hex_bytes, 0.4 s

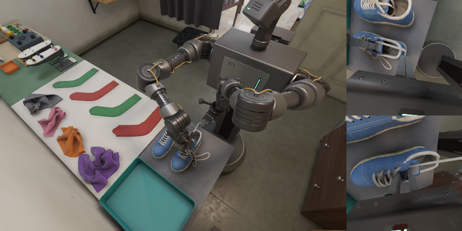R 50 821 364, 28 95 15, 54 -29 79, 21. L 138 780 472, -35 93 -6, 55 26 79, 0. Base. Camera 920, -4 83 56, 100 4 0

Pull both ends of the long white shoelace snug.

7AC80080E800800800D02800800800800800800FFF800800800
